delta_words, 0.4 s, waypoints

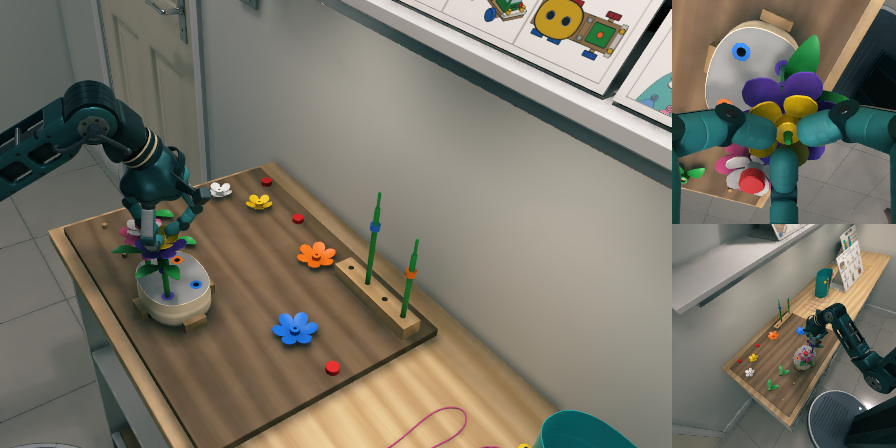R -230 634 772, -2 100 1, -88 -1 -48, 15, tips 0 -14 136, 16 9 136, -13 7 136. Base. Camera 1634, 4 61 80, 100 -7 0

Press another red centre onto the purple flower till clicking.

R up 23 near 1 open 4t500497500i500500500m498502500 B500500500
